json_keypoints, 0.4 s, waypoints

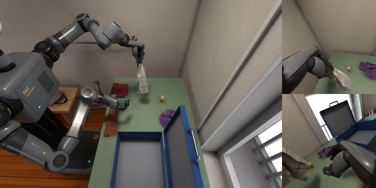R 530 73 162, 67 57 -47, 64 -77 0, 34, tips 17 22 124, 26 72 125, 6 72 124, -15 72 121. L 622 218 348, 20 -20 -96, -73 -68 -1, 0, tips 15 -37 124, 23 -44 123, 6 -51 125, -13 -47 121. Base. Camera 666 -450 825, -5 65 -76, 100 5 -2
{"right": {"points": [449.1, 4.8, 218.4, 512.8, 93.3, 161.7, 547.2, 52.3, 161.6], "thumb": [16.8, 21.7, 123.8], "index": [25.8, 71.8, 124.5], "middle": [5.6, 71.8, 124.3], "ring": [-14.9, 72.4, 120.9]}, "left": {"points": [597.2, 242.9, 462.8, 614.5, 211.5, 347.9, 629.1, 225.2, 348.1], "thumb": [14.7, -37.1, 124.1], "index": [23.2, -43.9, 122.5], "middle": [5.6, -50.7, 125.2], "ring": [-12.6, -47.1, 121.2]}, "base": [0.0, 0.0, 0.000]}

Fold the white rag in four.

{"right": {"points": [439.8, 10.3, 214.1, 511.0, 95.9, 162.1, 542.5, 53.1, 161.8], "thumb": [16.9, 21.5, 123.0], "index": [26.0, 71.0, 124.5], "middle": [5.6, 71.7, 124.3], "ring": [-15.4, 72.8, 120.9]}, "left": {"points": [592.0, 226.2, 464.0, 613.7, 192.4, 350.5, 627.7, 206.6, 350.7], "thumb": [19.1, -58.2, 116.5], "index": [22.7, -36.7, 119.7], "middle": [5.6, -44.2, 121.6], "ring": [-12.2, -47.1, 121.2]}}
